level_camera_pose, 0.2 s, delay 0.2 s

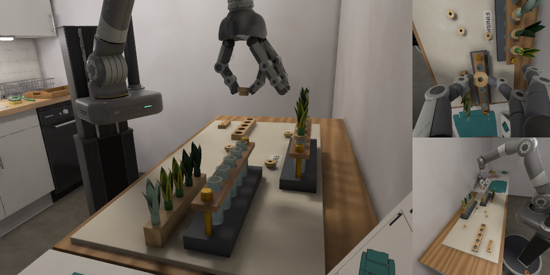R 90 101 733, 3 100 3, 87 -1 -50, 25, tips 0 -27 175, 30 95 176, 0 21 178, -30 104 173. Camera 380, -2 30 95, 100 5 0
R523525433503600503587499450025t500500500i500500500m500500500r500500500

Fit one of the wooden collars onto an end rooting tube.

R520546429503600500588498453011t500520493m500469486r500504497
